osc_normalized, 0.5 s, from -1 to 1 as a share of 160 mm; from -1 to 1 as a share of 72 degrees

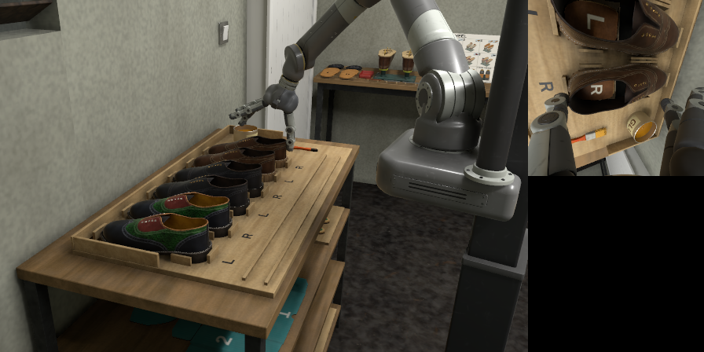R 667 -254 122, 36 7 -93, 91 19 37, 152, tips 0 -93 176, 30 122 159, 0 91 178, -30 125 157. Base. Camera -135 1151 641, 46 -80 -39, -86 -50 2

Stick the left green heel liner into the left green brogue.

[0.019, 0.008, -0.001, 0.000, 0.000, 0.000, -1.00, 0.000, 0.000, 0.000, 0.000, 0.000, 0.000, 0.000, 0.000, 0.000, 0.000, 0.000, 0.000, 0.000, 0.000, 0.000]
